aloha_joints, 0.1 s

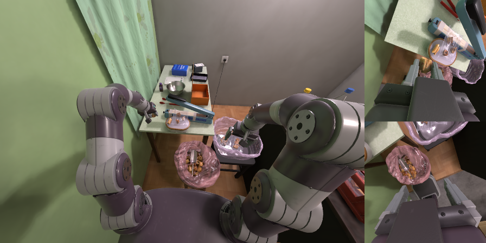R joints 11 11 -3 127 5 39 1, 386 -241 971, 13 3 -99, -27 -96 -7, 94. L joints 11 19 23 90 29 27 -20, 560 241 946, 45 -13 -89, 19 -95 24, 33. Torso joints 626. Base. Head 5 48. Camera 20 7 1501, 67 6 -74, 9 -100 0
[0.200, 0.326, 0.393, 1.571, 0.503, 0.467, -0.357, 0.36, 0.199, 0.187, -0.050, 2.211, 0.093, 0.678, 0.011, 1.00, 0.626, 0.000, 0.000, 0.000, 0.087, 0.838]

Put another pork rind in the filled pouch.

[0.201, 0.325, 0.393, 1.571, 0.504, 0.468, -0.359, 0.34, 0.108, 0.292, -0.032, 2.103, 0.217, 0.522, 0.308, 1.00, 0.626, 0.000, 0.000, 0.000, 0.086, 0.837]
